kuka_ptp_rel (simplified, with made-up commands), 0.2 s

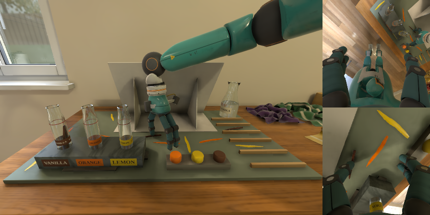R joints 66 70 -71 94 -90 79 48, 432 -334 41, -15 2 -99, -97 18 15, 103, tips 0 -61 145, 12 60 147, -12 59 146. L joints 122 32 -67 71 -69 107 -19, 439 -21 428, 1 0 -100, 0 -100 0, 126, tips 0 75 145, 12 -74 147, -12 -74 147. Torso joints 479. Base. Head -46 21. Camera 173 -66 292, 65 -67 -36, -72 -70 0

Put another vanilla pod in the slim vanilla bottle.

R: PTP_REL {A1 -0.97, A2 1.69, A3 0.11, A4 1.11, A5 0.10, A6 -0.67, A7 -0.69}
R: GRIP(102.6)
